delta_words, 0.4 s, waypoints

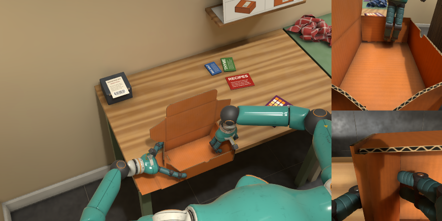R 211 1333 919, 0 99 11, -91 5 -41, 26, tips 0 -21 144, 12 21 145, -12 23 145. L 12 1308 844, 88 28 38, 39 1 -92, 126, tips 0 82 141, 12 -89 136, -12 -88 137. Base. Camera 1364, -2 77 64, 100 2 0

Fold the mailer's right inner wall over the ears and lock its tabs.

R right 4 up 3 away 1 tipnear 4 tipleft 8 close 26t500519494i500486497m500491498 L right 2 down 1 tipaway 0t500491504i500508505m500511505 B500500500
